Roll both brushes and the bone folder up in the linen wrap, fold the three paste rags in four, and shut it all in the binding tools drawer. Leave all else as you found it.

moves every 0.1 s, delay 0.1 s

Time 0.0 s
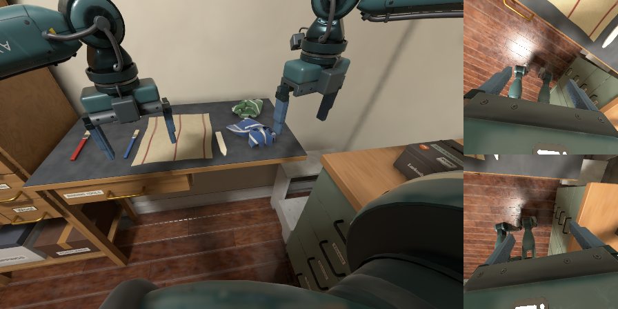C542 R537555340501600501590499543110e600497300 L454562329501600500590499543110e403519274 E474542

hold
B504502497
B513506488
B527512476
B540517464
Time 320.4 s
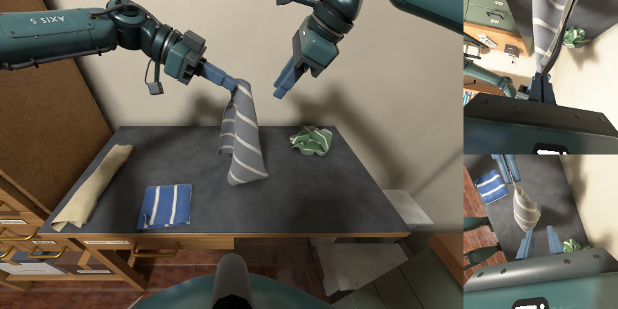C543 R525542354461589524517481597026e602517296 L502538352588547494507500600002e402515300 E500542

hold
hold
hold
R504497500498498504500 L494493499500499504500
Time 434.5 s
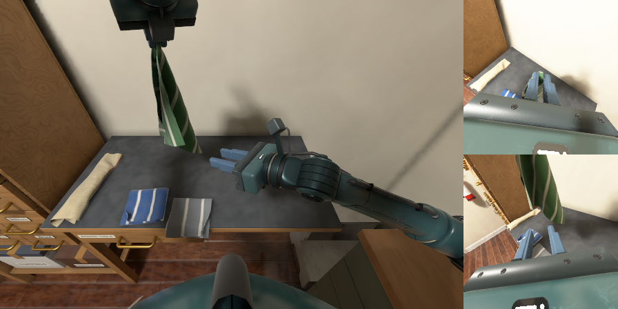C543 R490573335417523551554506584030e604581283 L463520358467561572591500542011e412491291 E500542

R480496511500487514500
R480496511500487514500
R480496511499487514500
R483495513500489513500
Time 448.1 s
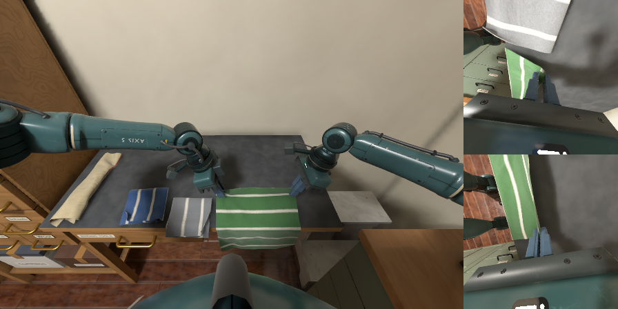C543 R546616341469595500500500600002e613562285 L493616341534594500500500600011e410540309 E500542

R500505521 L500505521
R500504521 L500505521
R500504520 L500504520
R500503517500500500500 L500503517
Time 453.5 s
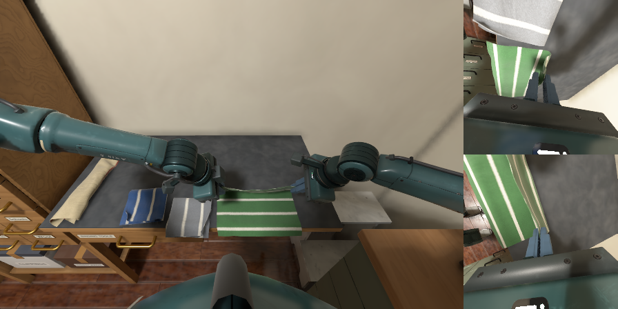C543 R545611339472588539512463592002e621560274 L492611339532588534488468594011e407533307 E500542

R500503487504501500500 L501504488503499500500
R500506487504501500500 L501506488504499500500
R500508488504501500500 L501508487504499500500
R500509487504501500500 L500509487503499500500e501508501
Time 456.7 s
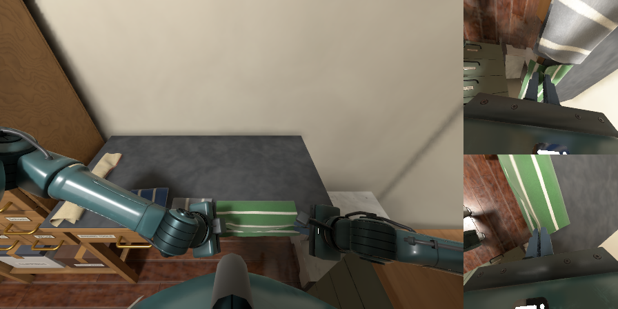C543 R546624317474581553516450585007e627564259 L493624318530583547484456588011e408550307 E500542

R500500499
hold
hold
hold
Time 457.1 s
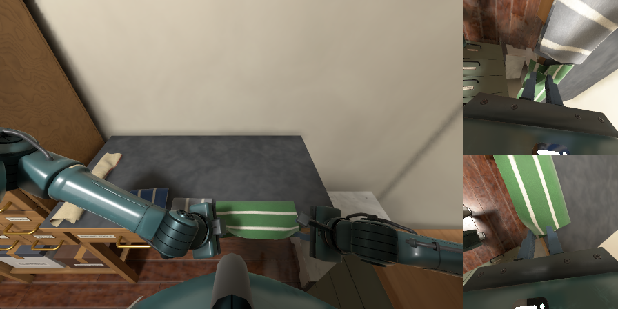C543 R546624317474581553516450585024e627564259 L493624317530583547484456588024e408550307 E500542

hold
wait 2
R502497497 L499497497
R503494495 L497493494
R504493494 L496491492
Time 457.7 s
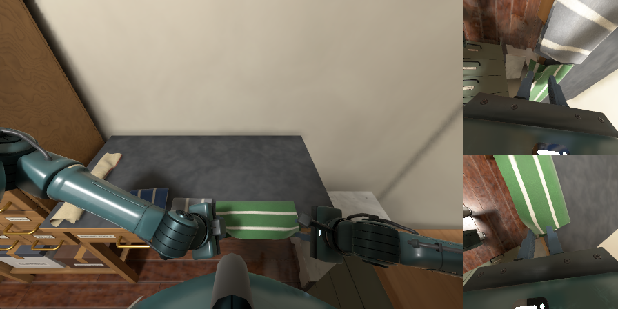C543 R546623316474581553516450585024e627564258 L492624317530583547484456588030e408550307 E500542

R505493494 L496491493
R507491498 L495490496
R510489502 L493487499
R511488505 L492486499
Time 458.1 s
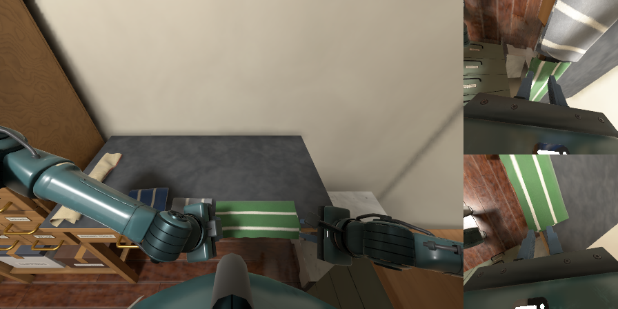C543 R548620314474581553516450585024e629560256 L490619314530583547484456588030e406548306 E500542

R511488505 L492486500e490486496
R510489505 L492487499e492486496
R510490504 L493488500
R507493503 L495493499
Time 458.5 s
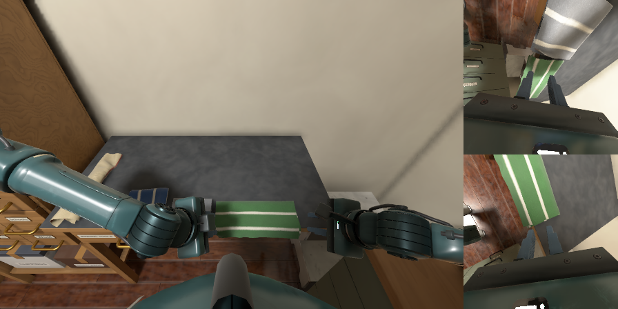C543 R553615316474581553516450585024e631555253 L487614314530583547484456588030e402543304 E500542

hold
L500500500
hold
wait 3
R499500501497507503528
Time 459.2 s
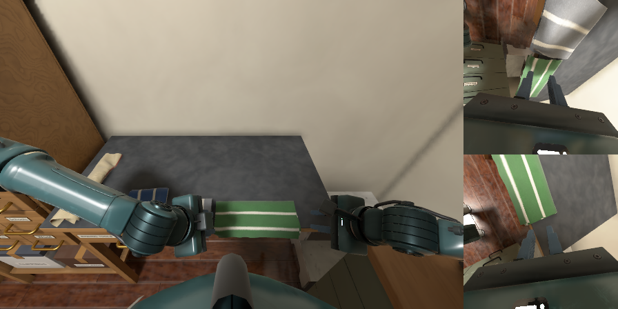C543 R554614317474581553516450585024e632553252 L486612314530583547484456588030e400541303 E500542

R498499502493513505500
R497498502491515506500
R497498502491515506500
R497498503491515506500
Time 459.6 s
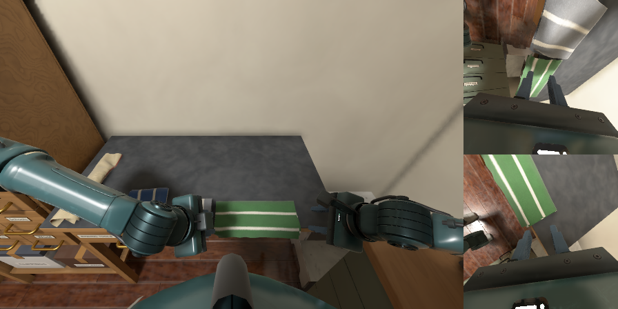C543 R553614317476583550531458585043e631555254 L486612314530583547484456588030e400541303 E500542

R497498503491515506500e496504512
R497498503492516506500
R497498502492516506500
R497498502491515506500
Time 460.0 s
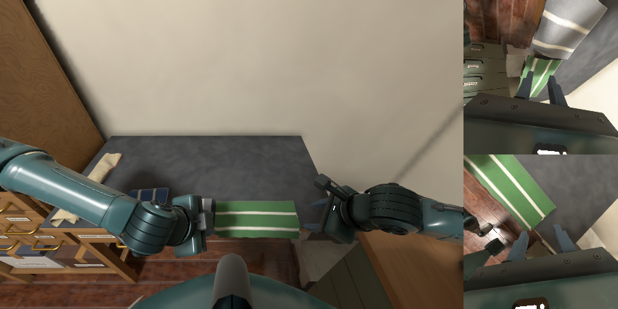C543 R552613318479587544553472580052e629557259 L486612314530583547484456588030e400541303 E500542

R497498502491515506500
R497499502491515506500
R496498502491515506500
R496498502491515506500
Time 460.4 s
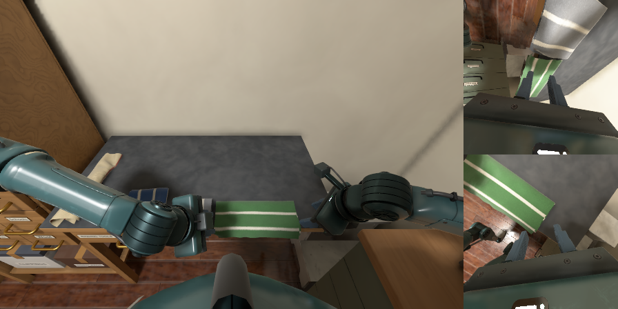C543 R551612319480591537572488569052e627559263 L486612314530583547484456588030e400541303 E500542

R496498502492515506500
R497498502492515506500
R496498502492515507500
R496500500493515509500
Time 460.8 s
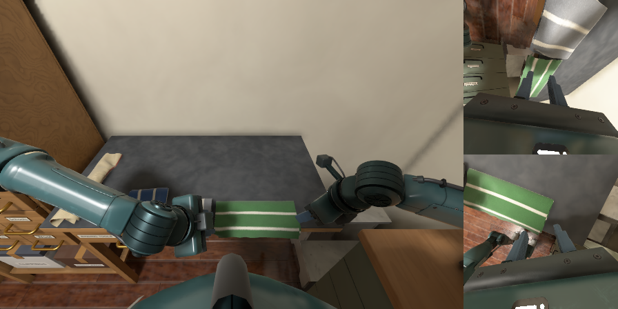C543 R549611320479593530585502552052e625561266 L486612314530583547484456588030e400541303 E500542

R497503497494515510500e504496494
R498504496496514511500
R498504496496514511500
R497504496496514512500 L500500500
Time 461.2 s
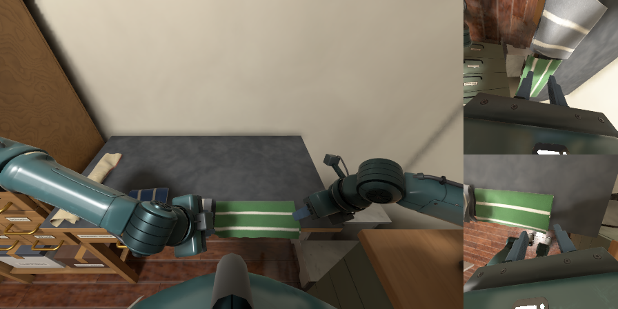C543 R548612320472592527593519532052e626560264 L486612314530583547484456588030e400541303 E500542

R497503496496514512500
R497503496496514511500
R497503496496514511500
R497504497496514511500
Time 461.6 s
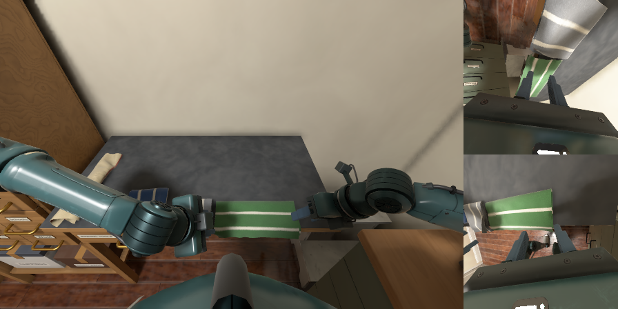C543 R547613318462588529593536511052e628559259 L486612314530583547484456588030e400541303 E500542

R497504497496514511500
R497503497497514512500
R498503496497514512500
R498503496496514511500
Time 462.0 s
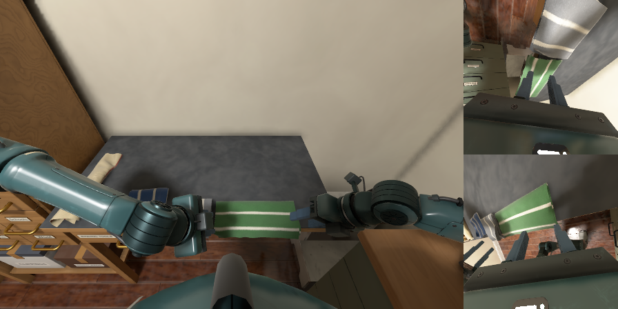C543 R545615317454583533585551490052e630558255 L486612314530583547484456588030e400541303 E500542

R498503497496513511500
R497503497496513511500
R498503497496514511500
R498503497496514511500
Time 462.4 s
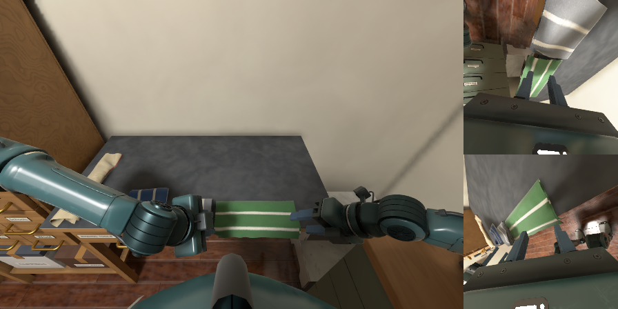C543 R545616315448577538572563471052e631557251 L486612314530583547484456588030e400541303 E500542

R498504497497514512500
R499506497502512511500
R500508495507510511500
R500508493509508510500
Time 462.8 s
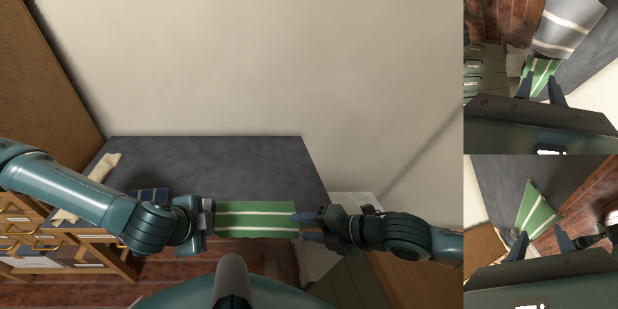C543 R544618314444569546554573457052e632556247 L486612314530583547484456588030e400541303 E500542

R500507493509507509500
R499506494509507509500
R500507494509506509500
R501507493508506508500
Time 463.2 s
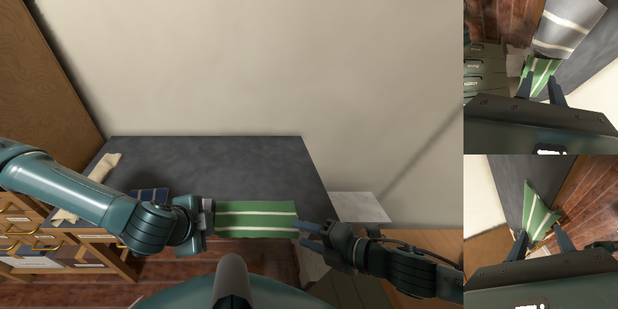C543 R543621311441554560539584463052e631560239 L486612314530583547484456588030e400541303 E500542

R501508493508507508500
R502509492510509509500
R504511494511510509500
R506512496512511508500
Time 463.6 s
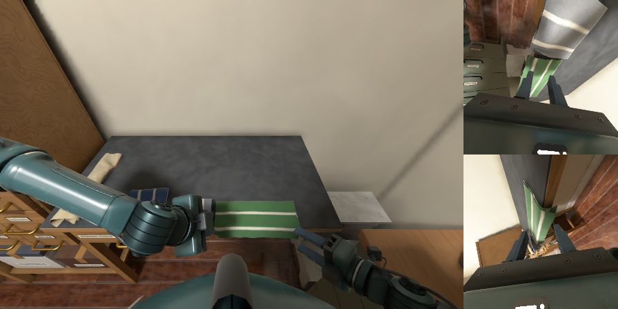C543 R543624309441537571524593472052e623575218 L486612314530583547484456588030e400541303 E500542

R505511499513511508500
R504511499513511508500
R503510498512511508500e427527470
R503510498512511507500e433521482
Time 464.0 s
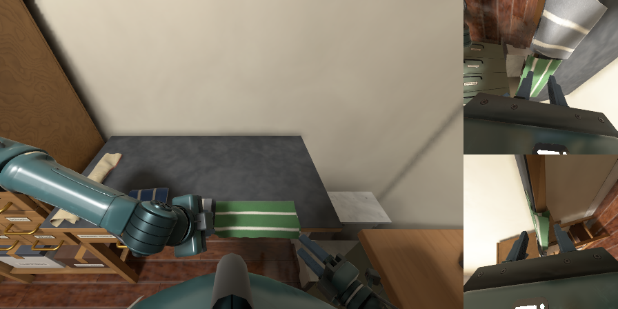C543 R546628308449516585509599487052e594592194 L486612314530583547484456588030e400541303 E500542

R503506499509507505500e454513492
R501502500504503503500e479505498
hold
hold
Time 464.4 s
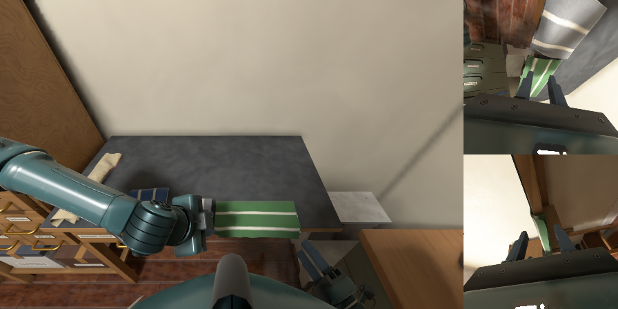C543 R547631307458501591501600499052e574598189 L486612314530583547484456588030e400541303 E500542

R499500507
R498499513
R497499515
R497500514
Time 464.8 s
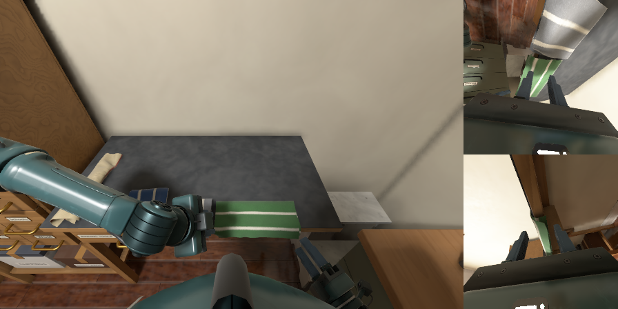C543 R547631310458501591501600499052e575599191 L486612314530583547484456588030e400541303 E500542

R498500513
R498500512
R498500510
R498500510
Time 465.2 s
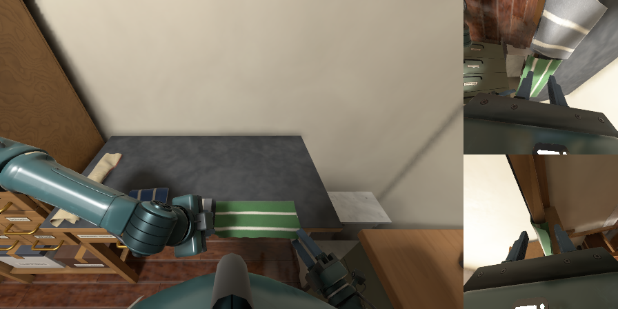C543 R546631316458502591501600499052e577602195 L486612314530583547484456588030e400541303 E500542

R499500510
R499500510
R499498505
R499494499
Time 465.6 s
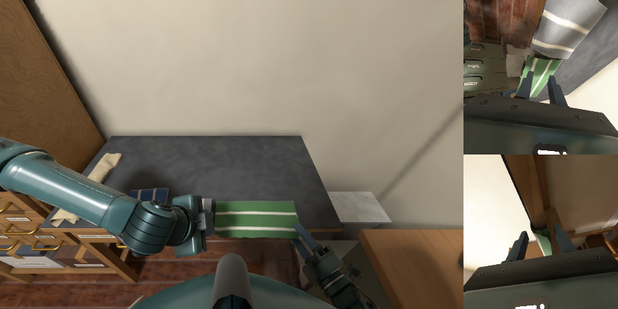C543 R545631320458502591501600498052e578604199 L486612314530583547484456588030e400541303 E500542

R500494496
R500496496
R501498496
R500498496
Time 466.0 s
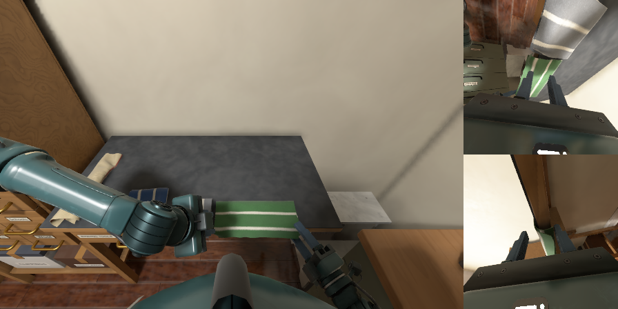C543 R545629319458502591501600498052e579603198 L486612314530583547484456588030e400541303 E500542

R500497496
R500496497
R500495497
R500495497
